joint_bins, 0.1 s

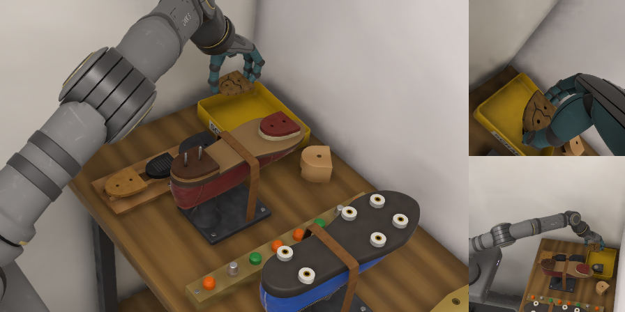R joints -4 56 42 62 -67 50 58, 634 240 115, -1 0 -100, 100 -1 -1, 56, tips 13 5 104, 17 74 105, 3 74 105. Torso joints 519. Base. Camera -43 -575 914, 48 56 -68, 80 -60 6

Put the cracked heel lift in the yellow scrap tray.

121 142 126 110 128 127 123 130 128 128 128 128 128 128 128 128 128 128 128 128 128
